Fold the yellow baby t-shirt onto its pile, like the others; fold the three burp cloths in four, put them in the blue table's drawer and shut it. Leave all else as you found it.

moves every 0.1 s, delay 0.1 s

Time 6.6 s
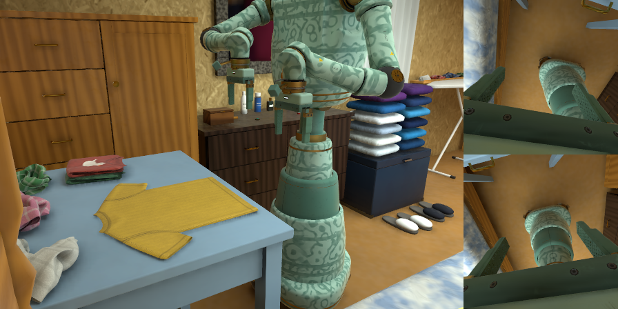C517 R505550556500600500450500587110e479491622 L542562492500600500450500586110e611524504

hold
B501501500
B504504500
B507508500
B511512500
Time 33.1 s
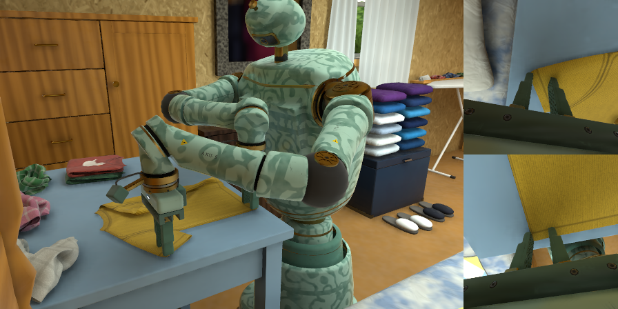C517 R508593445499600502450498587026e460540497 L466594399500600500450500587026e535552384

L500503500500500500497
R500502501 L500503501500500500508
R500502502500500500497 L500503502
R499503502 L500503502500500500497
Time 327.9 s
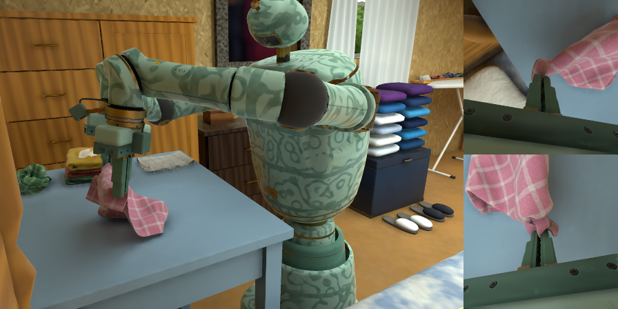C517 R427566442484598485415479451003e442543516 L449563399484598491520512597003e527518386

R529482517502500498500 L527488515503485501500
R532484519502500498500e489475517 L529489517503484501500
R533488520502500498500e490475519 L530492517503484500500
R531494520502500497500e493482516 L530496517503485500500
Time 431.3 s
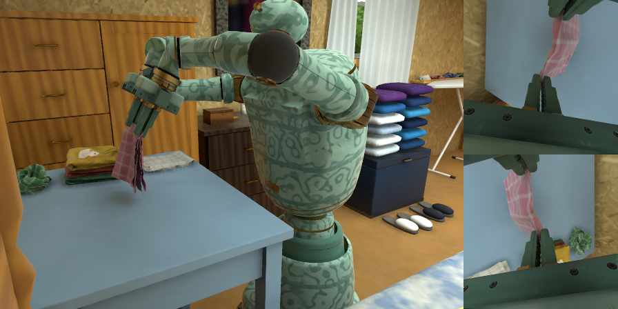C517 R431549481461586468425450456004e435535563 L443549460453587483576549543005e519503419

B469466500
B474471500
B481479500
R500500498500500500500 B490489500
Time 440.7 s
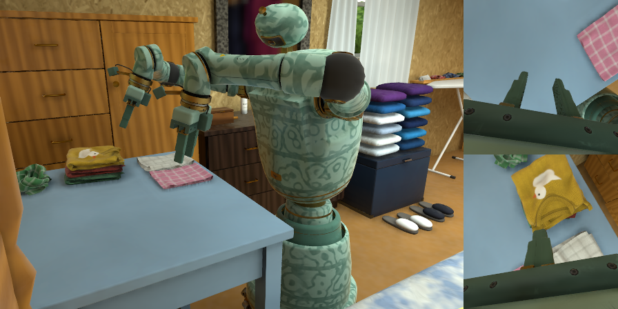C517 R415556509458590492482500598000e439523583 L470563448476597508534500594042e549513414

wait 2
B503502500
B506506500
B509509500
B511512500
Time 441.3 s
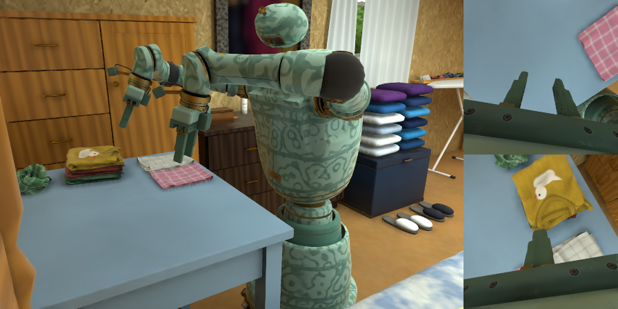C517 R414556508458590492482500598000e439523582 L469562447476597508534500594042e548513413

B514514501
B516516500
B518518500
B519520500
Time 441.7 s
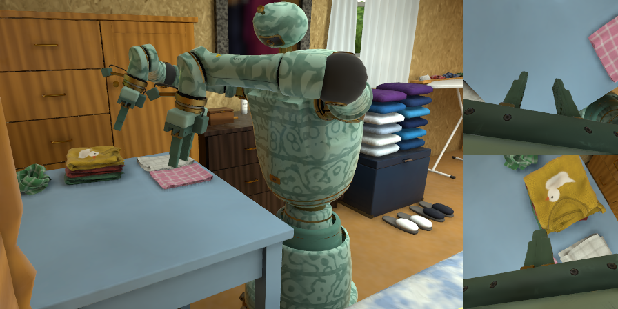C517 R412556500458590492482500598000e437523574 L467563439476597508534500594042e546513405

B520520501
B520520501
B520520500
B520520500
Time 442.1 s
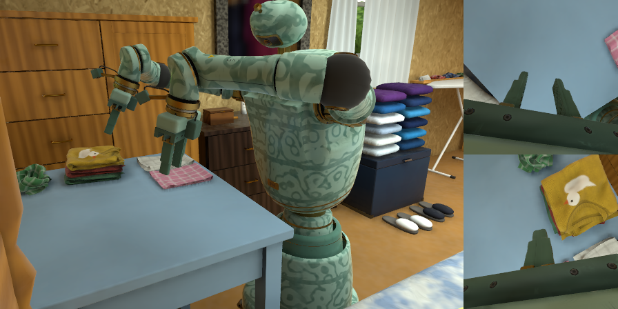C517 R409556487458590492482500598000e433523560 L464563426476597508533500594042e543513391

B518518500
B517516500
B514514500
B512512500
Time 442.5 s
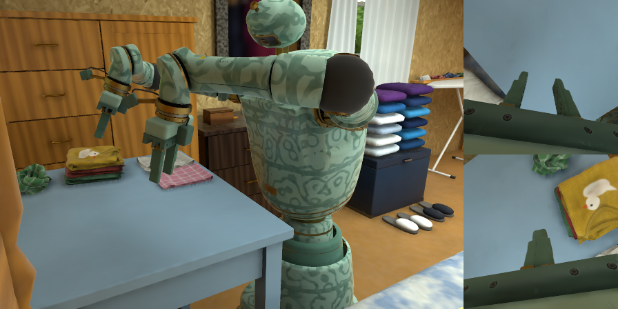C517 R406556477458590492482500598000e430523550 L461563416476597508533500594042e540513382

B509510501
B506506501
B503503500
hold
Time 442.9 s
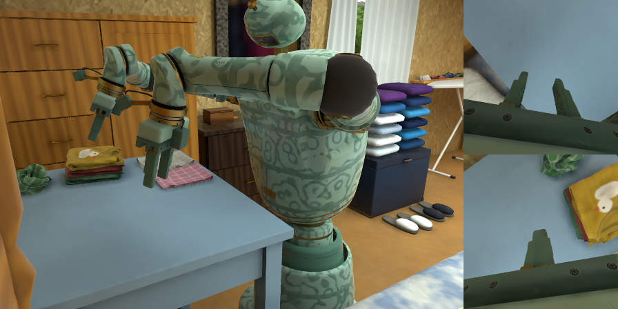C517 R405557472458590492482500598000e429523546 L460563411476597508533500594042e539513378

hold
hold
R494502500
R486505501
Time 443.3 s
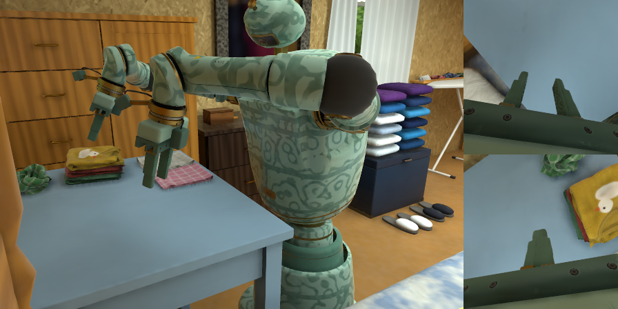C517 R405556472458590492482500598000e429523546 L460563411476597508533500594042e539513378

R477509501500500499500
R471512500
R469515500500501499500
R469517500500501499500
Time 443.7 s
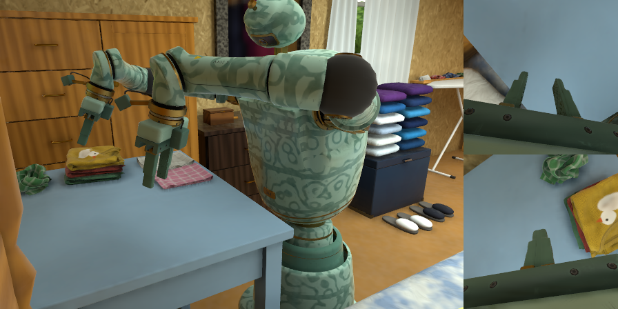C517 R395561472459591493482500598000e429528544 L460563411476597508533500594042e539513378

R470517500500500499500
R472518500500500499500
R472520500
R473520500499500500500
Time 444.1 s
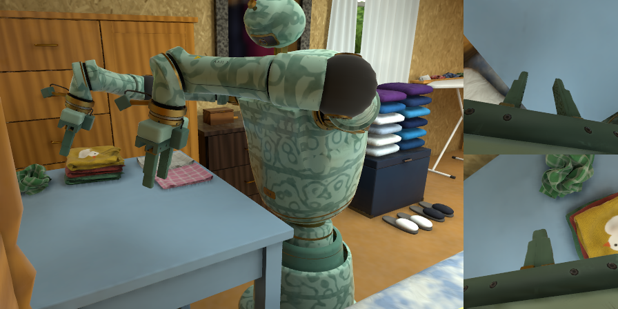C517 R384568472461592494483499598000e429532541 L460563411476597508533500594042e539513378

R474522500499500499500
R475522500
R478522500500500500500
R481520499
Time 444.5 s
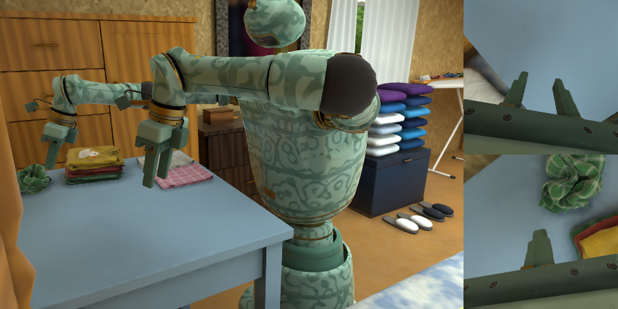C517 R371578472463593493483500598000e431538535 L460563411476597508533500594042e539513378

R485517499500500500500
R490512499
R495506500
hold
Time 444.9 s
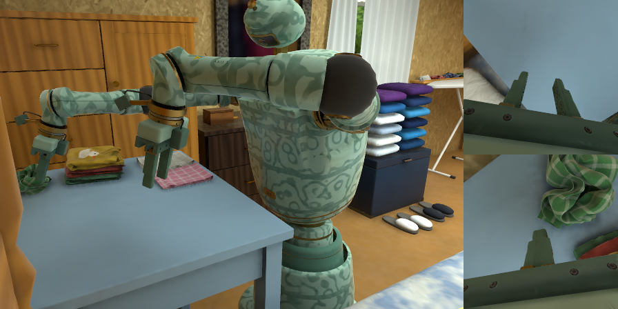C517 R366584472464593494483500598000e432540530 L460563411476597508533500594042e539513378

hold
hold
hold
R497502498
R494505497
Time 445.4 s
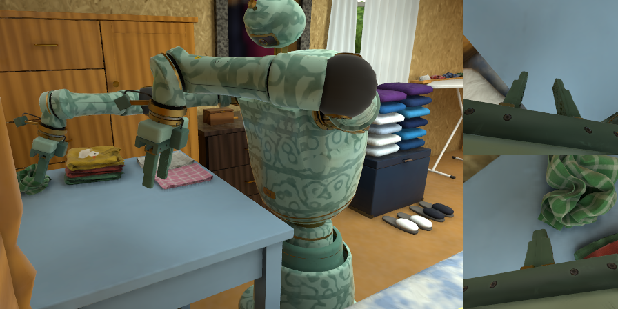C517 R365585472463593494483500598000e432540529 L460563411476597508533500594042e539513378

R492510495
R490513495
R490513498
R490511501
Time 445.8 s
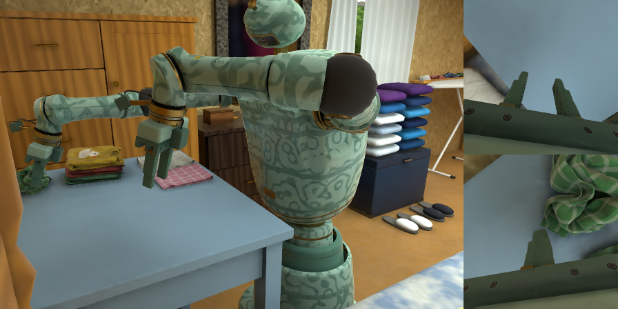C517 R361590470463593494483500598000e435540521 L460563411476597508533500594042e539513378

R492508503
R494505503
R497502502
hold
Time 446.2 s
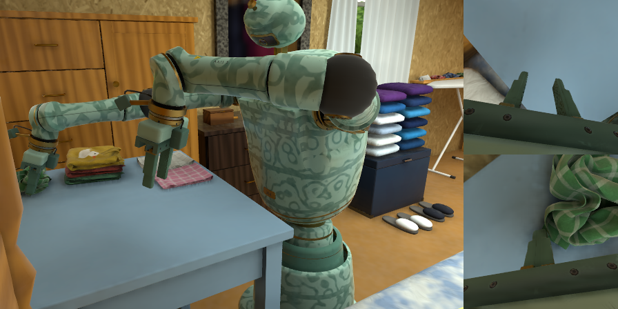C517 R358593471463593494483500598000e438540516 L460563411476597508533500594042e539513378

hold
hold
R500501501
R499503500
R500503500
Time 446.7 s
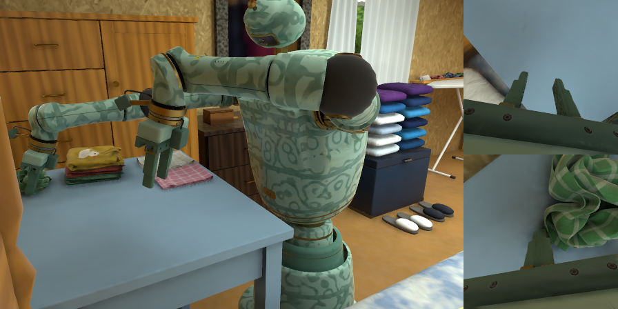C517 R358594471463593494483500598000e439539514 L460563411476597508533500594042e539513378

R500503501
R500503501
hold
R501502499
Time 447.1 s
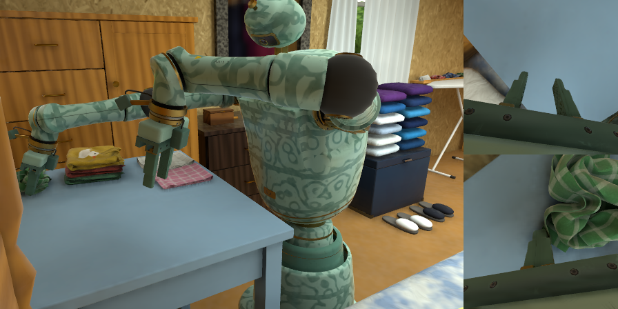C517 R358594471462592494483500598000e439539514 L460563411476597508533500594042e539513378

R503502495
R507503490
R507503490
hold
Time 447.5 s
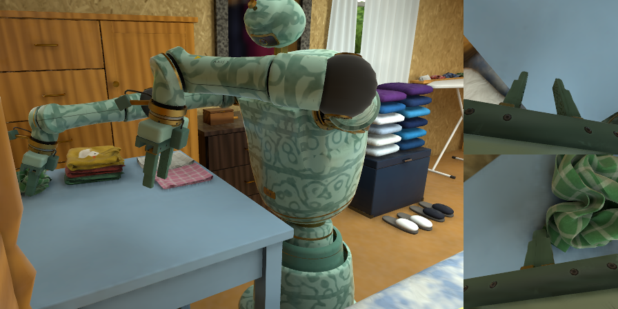C517 R359594469462592494483500598000e440539512 L460563412476597508533500594042e539513378

hold
R501503499
hold
hold
